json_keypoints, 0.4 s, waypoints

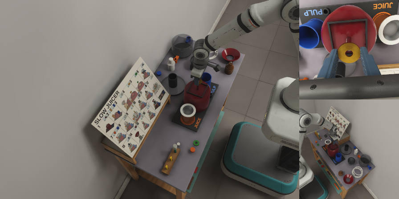R 533 88 237, 0 0 -100, 4 100 0, 38. Camera 349 774 1177, 33 -43 -84, -89 -45 -12
{"arm": {"points": [533.5, 88.2, 356.9, 532.4, 59.1, 237.0, 534.5, 117.3, 236.9]}}

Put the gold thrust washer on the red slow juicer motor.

{"arm": {"points": [532.9, 88.8, 335.0, 532.8, 64.0, 215.1, 534.5, 112.5, 214.9]}}
